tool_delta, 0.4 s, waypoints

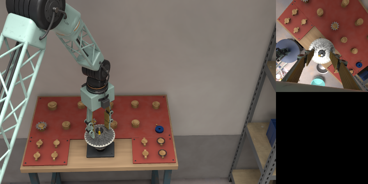R -139 1198 1135, 0 100 0, 75 0 66, 74. Base. Camera 1343, 2 65 76, 100 -3 0

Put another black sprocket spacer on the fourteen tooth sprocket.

R499501485500500502483 B500500500
